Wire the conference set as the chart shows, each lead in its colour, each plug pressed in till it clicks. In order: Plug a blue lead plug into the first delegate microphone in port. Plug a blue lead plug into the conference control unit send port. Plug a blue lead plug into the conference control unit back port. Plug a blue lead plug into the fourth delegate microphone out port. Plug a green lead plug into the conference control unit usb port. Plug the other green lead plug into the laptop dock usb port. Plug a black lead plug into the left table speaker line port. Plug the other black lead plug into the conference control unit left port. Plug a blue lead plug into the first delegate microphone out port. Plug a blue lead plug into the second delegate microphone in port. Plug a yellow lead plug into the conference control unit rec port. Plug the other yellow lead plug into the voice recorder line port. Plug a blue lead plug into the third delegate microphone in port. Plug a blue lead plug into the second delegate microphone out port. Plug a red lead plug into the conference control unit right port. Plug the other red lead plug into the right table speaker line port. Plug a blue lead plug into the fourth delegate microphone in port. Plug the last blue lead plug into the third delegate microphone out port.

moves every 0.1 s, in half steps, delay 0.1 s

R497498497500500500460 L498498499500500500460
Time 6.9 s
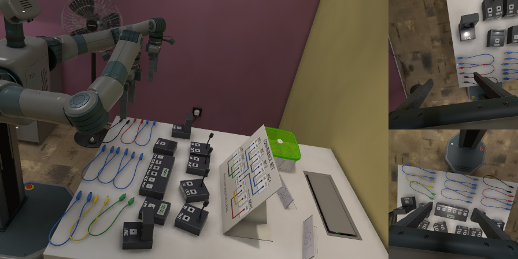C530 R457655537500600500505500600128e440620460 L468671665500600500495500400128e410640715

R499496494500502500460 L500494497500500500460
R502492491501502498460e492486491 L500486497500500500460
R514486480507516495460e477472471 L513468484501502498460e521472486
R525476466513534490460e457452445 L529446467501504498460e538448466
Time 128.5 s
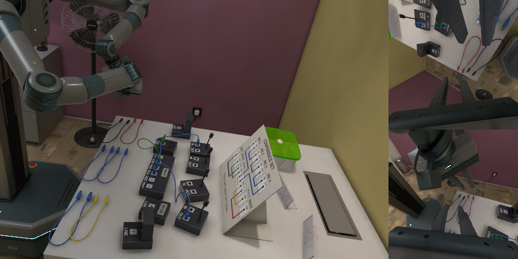C530 R438672590474568568596512525030e400619483 L447677624535584541416547473031e442586673

R370594469523478491500 L483550525550542553500
R374600467519482492500 L482554522544540554500
R381604465512488494500 L482562519538534552500
R387612465508492496500 L483572517533528545500
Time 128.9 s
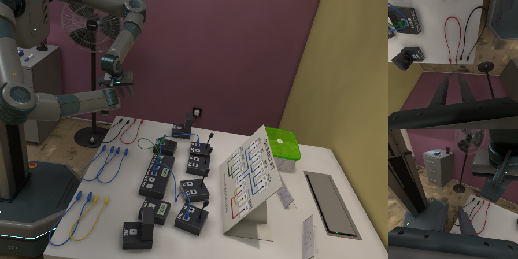C530 R415689584468560573592502539030e382629475 L444686627520578559402520507031e441591662

R400618468 L481594513522520530500
R416620470 L480612509510510516500
R444594483e471528504 L481624505
R471562492 L484624500499502502500
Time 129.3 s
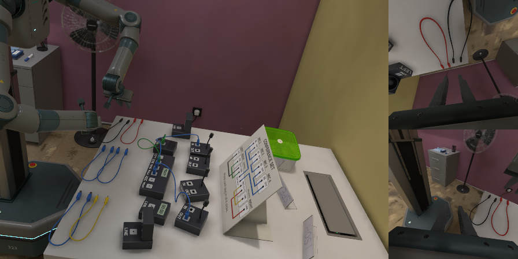C530 R398710578467558574591500541030e369635472 L441704629513573568402500519031e437604655

R491528498 L489606501
R497510500 L493580505
L495548506
L497524507
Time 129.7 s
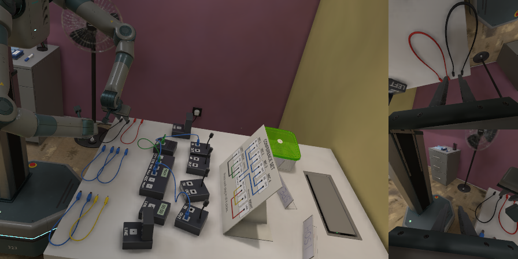C530 R396716577467558574591500541030e367637472 L439722630512573568402499519031e431619651

hold
L500502503
hold
hold
hold
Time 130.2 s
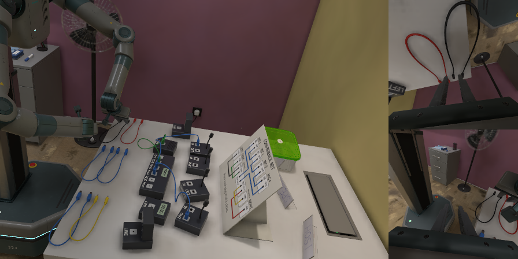C530 R396716577467558574591500541030e367637473 L439724630513573567402499520031e430621651

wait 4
R500498503
hold
hold
hold
L500498510500500500490
L502498520501500498500
L507502542505500497500
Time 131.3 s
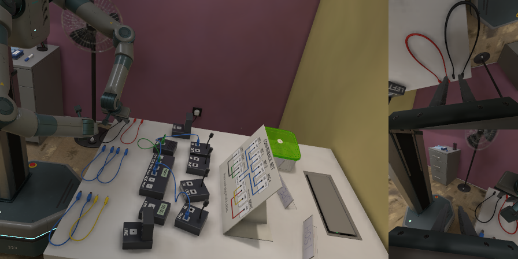C530 R397716578467558574591500541030e367637473 L439724630513573567402499520026e431621652

R497500503 L510510560510500498500
L513524570515500497500
L513534567519502495500e479544506
L508540550517502495500e472556506
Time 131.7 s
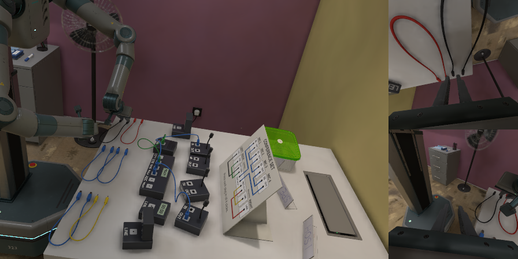C530 R397716578467558574591500541030e367637473 L441726639514569571402500519021e431623655

L505538538511502496500
L502530523
L501518511
hold
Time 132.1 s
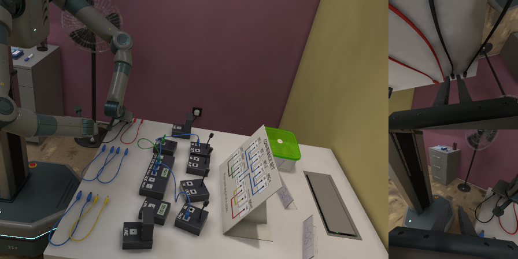C530 R397716578467558574591500541030e367637473 L443733647516563576402500520021e427631656

L499502502500500500500
L499502502500500500479
hold
hold
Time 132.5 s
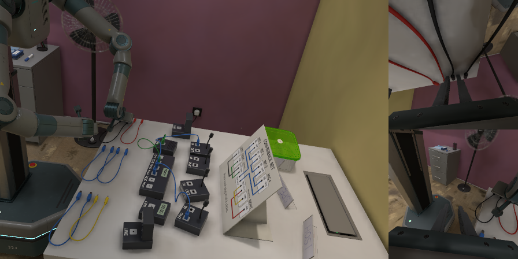C530 R397716578467558574591500541030e367637473 L443733647516563576402500520020e426632656

hold
hold
hold
R505496507 L500496503
R513494516 L503488503
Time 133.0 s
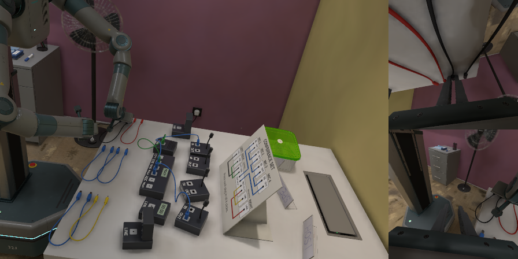C530 R397716578467558574591500541030e367637473 L443733647516562577402500520010e426632656

R535492539500504500500 L518464507
R556490564500508500500 L536438509
R578490592498514499500 L569420520
R591492610498520499500 L595418526500502500500
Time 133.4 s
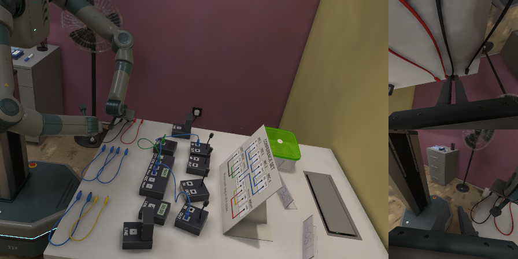C530 R402715583468558575592500539030e371640476 L446728648516563576402500521010e429628658

R596494622498526499500 L618424532500510500500e532430524
R594498628498530499500 L628430532500520500500e529432521
R589502629500532500500 L630438531500530500500e523446532
R582508631501530498500 L621448529500534500500e516464541
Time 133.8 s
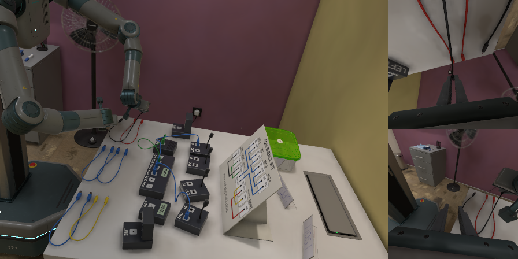C530 R419715603479559578597501526030e382647489 L465715652520563575403500526010e435615663

R568518625501524498500 L597464527500532497500e511478537
R552526614500518497500 L569478520500526497500e505492532
R531536585 L537490512e499506523
R516540557 L515496507e496516515
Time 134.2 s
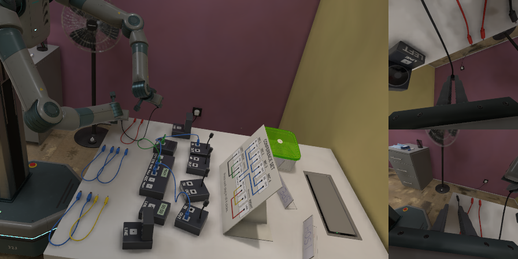C530 R432717626490558581599500512030e391653505 L484708657533563570410500543010e437610670

R504532529
R498520512500502500500
hold
hold
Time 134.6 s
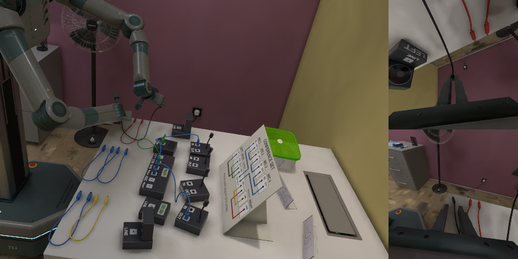C530 R434723633492558581600500509030e392657513 L486708658536563569411500546010e437611672

hold
hold
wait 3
R500498510500500500495
R498498522
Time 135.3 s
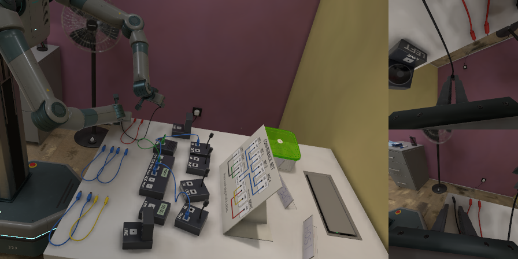C530 R434724633493558581600500509030e392657513 L486708658536563569411500545010e437611672

R497502544500494500500
R495510563498488499500
R492520576498482499500 L499500502
R492532573498478499500
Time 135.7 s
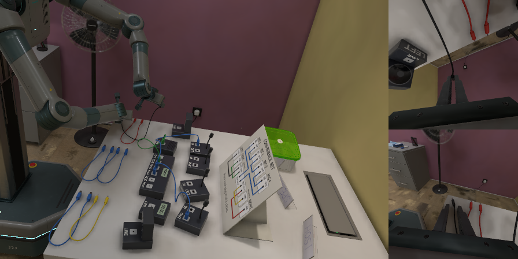C530 R434725639490558581599500512025e394658518 L486708658536563569411500545010e437611672

R493538559500482500500
R494540542500488500500
R494530523
R496518512498498499500
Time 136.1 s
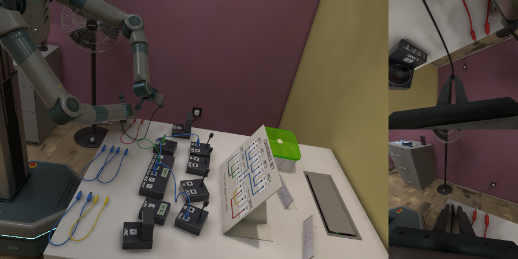C530 R433731650481558579597500523025e398661533 L486708658536563569411500545010e437611672

R499508504
hold
hold
R500502500500500500475
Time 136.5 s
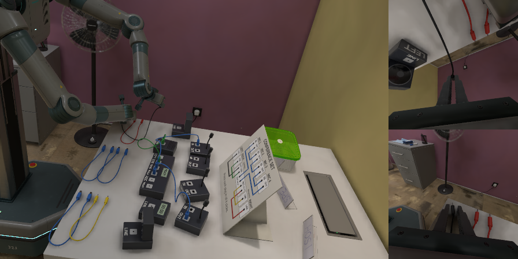C530 R433733652480559579597500524025e398662536 L486708658536563569411500545010e437611672

hold
hold
hold
hold
hold
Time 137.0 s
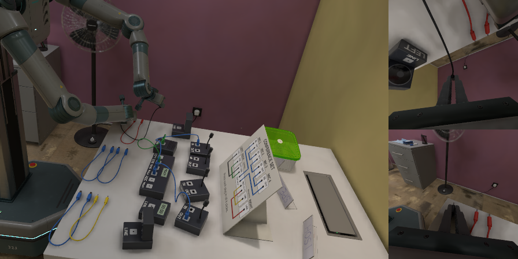C530 R433733652480558579597500524011e398662536 L486708658536563569411500545010e437612672

R497498500 L499488502
R497490500498500499500 L499476502
R500472500498500496500 L507444503498500499500
R506446499496500492500 L519412505497500497500
R517420495491498482500 L536384509488498493500
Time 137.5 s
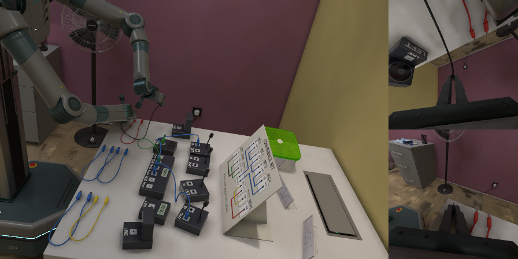C530 R433732652481559578597499524011e398662535 L486704658536563569411501546010e438609674

R526402490484494472500 L555370511479494488500
R535388479476490460500 L570370513467490483500e511402576
R540382470471488450500 L579376510458488479500e503412582
R545378454461484443500 L583384509448484476500e495420589
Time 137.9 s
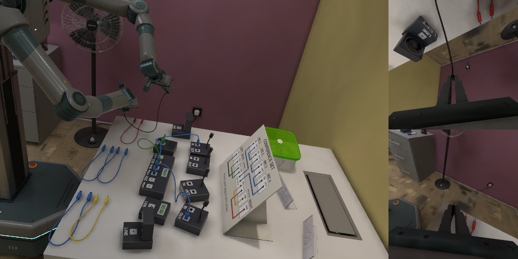C530 R437716650489568573595486527011e407651527 L495683659538568562410511543010e441593684

R549378439454480437500 L586390503439480474500
R555382423446476436500 L581402496432478476500
R555390410440472438500 L572414491428476478500
R555402398434470441500 L563430486424472482500
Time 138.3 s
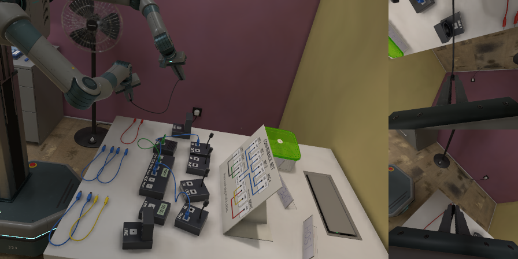C530 R446695640511584553581462544011e419633522 L511664660543581541410536523010e439580701

R553414384430470446500 L552442480422470485500
R552434370425470452500 L538458472419468491500
R553450355423470458500e536392503 L526470465417468497500e474534561
R554478345425472465500e522412495 L511490458418468503500e474546554
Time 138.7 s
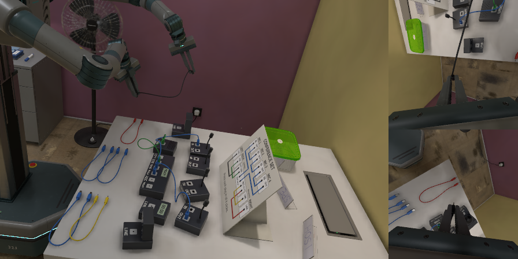C530 R456680621535591521557461573011e429612522 L521653657546588509413547486010e435581715

R553502340429476473500 L497506453421468508500
R553532342440482479500 L482528452427472513500
R554556351452488486500 L472544452436476515500
R556582368468492492500 L466560457447482514500
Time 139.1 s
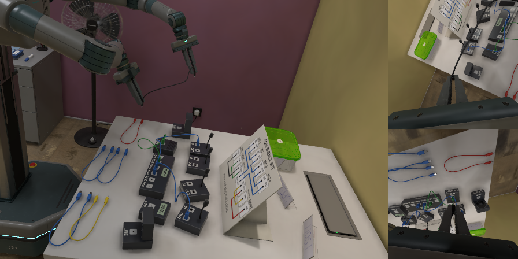C530 R466678594552585490538487591011e432599519 L522653649544586475418528450010e430589725

R559596386483496496500 L462570458459486513500
R564608405 L464580465468490510500
R569612422 L466586472478492508500e483564499
R574610441 L472588480488496506500e489554491
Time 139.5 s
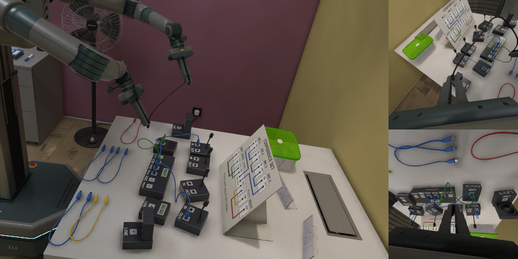C530 R477694573555581480535500594011e427604511 L516665642541580456422505438010e425603729

R573598458 L479582488e493544487
R563576476 L486564491
R547552489 L493544497
R528528497 L496522499
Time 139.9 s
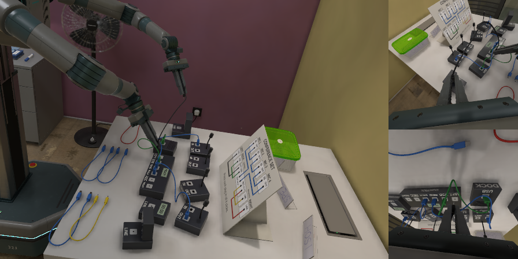C530 R490712564555581479535500594011e425612512 L512680639540579452423500436010e423611728

hold
hold
L496498499
hold
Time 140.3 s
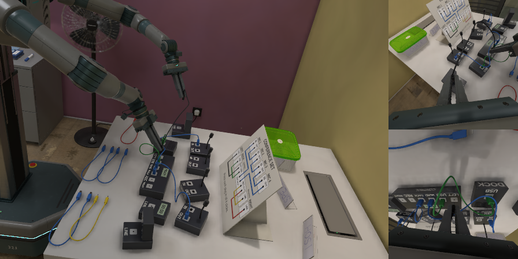C530 R494716564555581480535500594011e425614514 L512683639540578452423500436010e423613727

hold
hold
hold
hold
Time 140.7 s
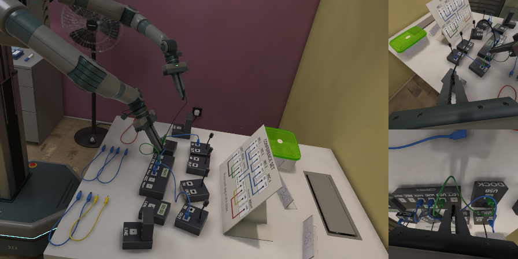C530 R494716564555581480535500594011e425614514 L512683639540579452423500436010e423613727

hold
hold
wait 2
R498502499498500499500
R498508499
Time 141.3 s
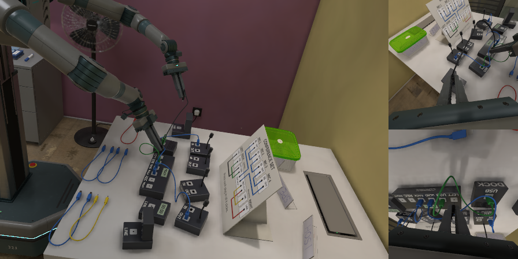C530 R494716564555581480535500594011e425614514 L512683639540579452423500436010e423613727

R497512500
R497512500
R497510500
R497510497
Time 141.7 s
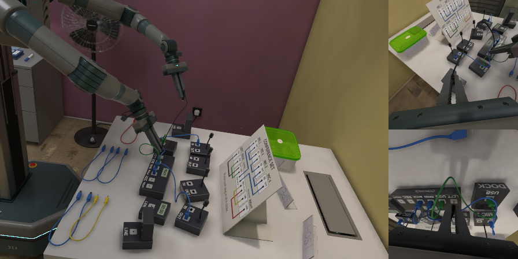C530 R494718564556581479535500594011e425615515 L512683639540579452423500436010e423613727

R497510497
R497510497
hold
R498504499
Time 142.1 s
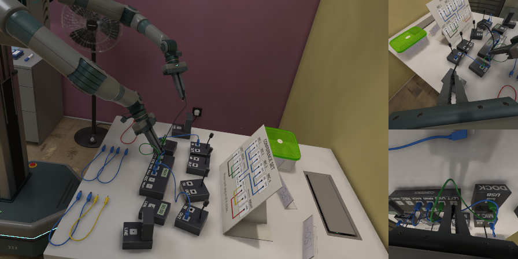C530 R494720564556580479535500594011e425616515 L512683639540579452423500436010e423613727

hold
hold
hold
R498504499
R498508499
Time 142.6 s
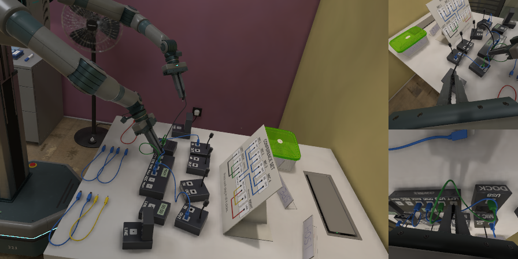C530 R494720564556580479535500594011e425617515 L512683639540579452423500436010e423613727

hold
hold
hold
R498508499
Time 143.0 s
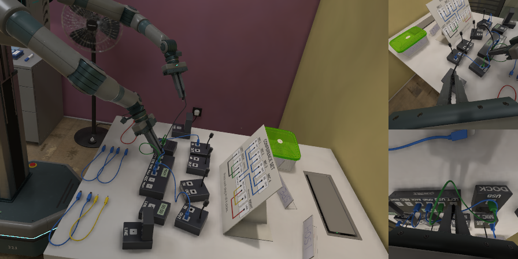C530 R494721564556580479535500594011e425617516 L512683639540579452423500436010e423613727

R498512499
hold
hold
hold
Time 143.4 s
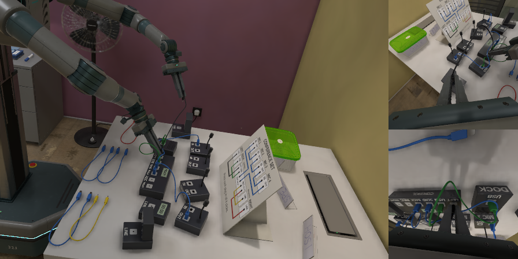C530 R494721564556580479535500594011e425618516 L512683639540579452423500436010e423613727

R497510497
R497512497
R497514497
R497516497
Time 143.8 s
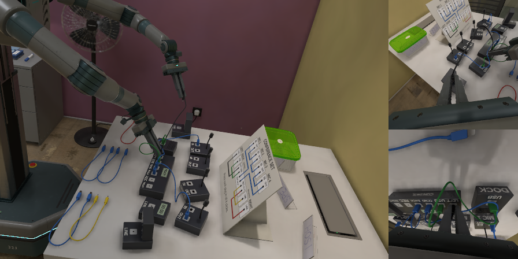C530 R494722564556580479535500594011e425618516 L512683639540579452423500436010e423613727

hold
R497516497
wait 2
R497508497
R497502497500500503515
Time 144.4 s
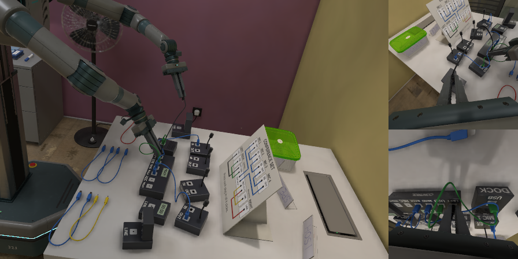C530 R494722564557580479535500594011e424619516 L512683639540578452423500436010e423613727

R497500497500500503513
hold
hold
R496492502
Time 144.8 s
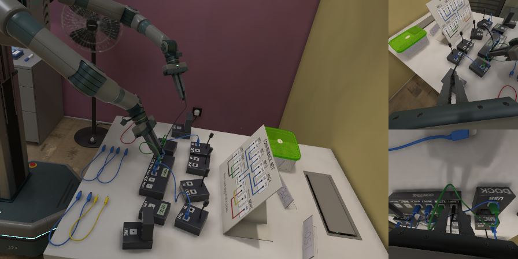C530 R494723563556580479535500594024e425619516 L512683639539579452423500436010e423613727

R493486502
R486476504
R468450510
R452420518
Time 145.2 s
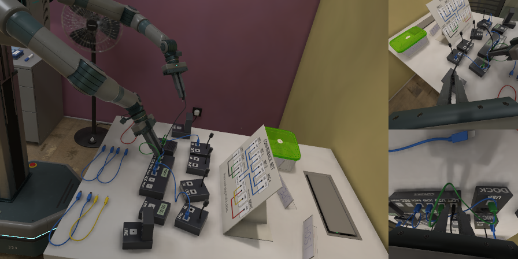C530 R493721564556580479535500594024e425617515 L512683639540579452423500436010e423613727

R437394524
R429382527
R425374526e511434480
R426372527
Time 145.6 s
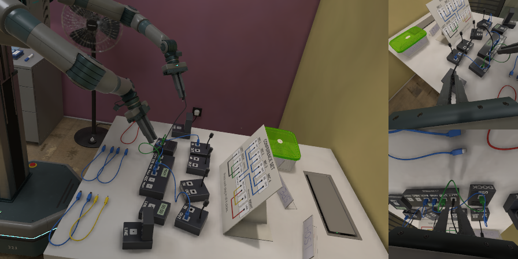C530 R483705568556580479535500594024e425609510 L512683639540579452423500436010e423613727

R426372525
R427374526
R431380524
R438390522
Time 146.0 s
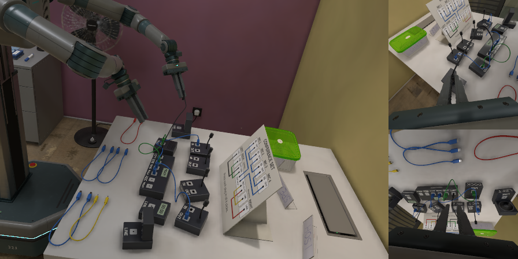C530 R470683572556580480535500594024e427598507 L512683639540579452423500436010e423613727

R453420516
R470450509
R486476504
R494490501
